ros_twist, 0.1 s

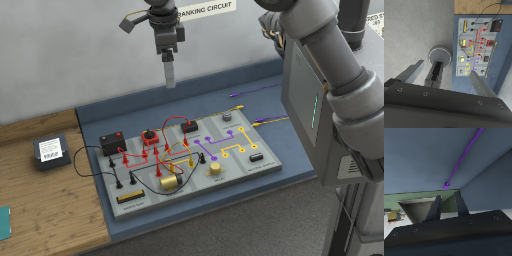R -235 -849 51, -60 -48 -64, 63 -78 0, 31. L 450 -80 590, 0 0 -100, 0 -100 0, 110. Base. Camera 470 828 1135, -6 -78 -63, -99 12 -5

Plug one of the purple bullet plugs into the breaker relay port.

right_twist: {linear: {x: 0.000, y: 0.000, z: 0.000}, angular: {x: 0.00, y: 0.00, z: 0.00}}
right_gripper: {position: 0.031}
left_twist: {linear: {x: 0.000, y: 0.000, z: 0.000}, angular: {x: 0.00, y: 0.00, z: 0.00}}
left_gripper: {position: 0.110}
cmd_vel: {linear: {x: 0.000, y: 0.000}, angular: {z: 0.00}}
